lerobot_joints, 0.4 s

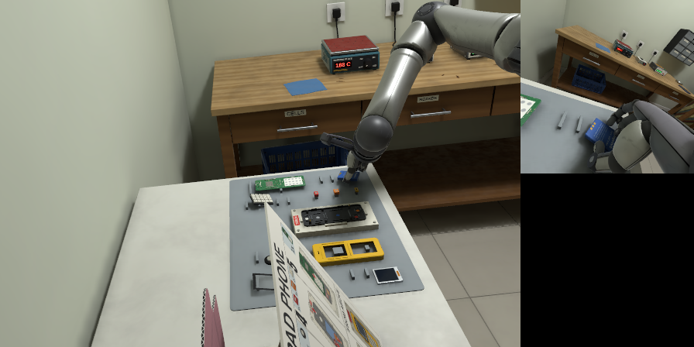R joints 125 85 21 125 48 96 0, 319 -409 836, 28 -20 -94, -58 -82 0, 18, tips 14 18 91, 14 60 92, 5 37 57, -9 34 51. Torso joints 779. Base. Camera 696 491 1418, -16 -85 -50, -97 24 -9
{"j1.pos": 125.3, "j2.pos": 85.2, "j3.pos": 20.8, "j4.pos": 124.6, "j5.pos": 48.1, "j6.pos": 95.5, "j7.pos": -0.3, "grip.pos": 22, "thumb_x.pos": 14.0, "thumb_y.pos": 17.8, "thumb_z.pos": 90.7, "index_x.pos": 13.9, "index_y.pos": 59.6, "index_z.pos": 91.7, "middle_x.pos": 5.1, "middle_y.pos": 36.7, "middle_z.pos": 57.5, "ring_x.pos": -8.6, "ring_y.pos": 33.8, "ring_z.pos": 51.2, "t1.pos": 778.5, "forward.pos": 0.0, "left.pos": 0.0, "turn_left.pos": 0.0}

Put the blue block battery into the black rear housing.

{"j1.pos": 126.5, "j2.pos": 86.3, "j3.pos": 21.1, "j4.pos": 125.4, "j5.pos": 47.9, "j6.pos": 97.2, "j7.pos": -1.3, "grip.pos": 17, "thumb_x.pos": 13.8, "thumb_y.pos": 20.2, "thumb_z.pos": 89.6, "index_x.pos": 14.2, "index_y.pos": 56.1, "index_z.pos": 90.5, "middle_x.pos": 5.1, "middle_y.pos": 36.6, "middle_z.pos": 57.4, "ring_x.pos": -8.5, "ring_y.pos": 34.5, "ring_z.pos": 50.3, "t1.pos": 778.5, "forward.pos": -0.1, "left.pos": 0.1, "turn_left.pos": 0.0}
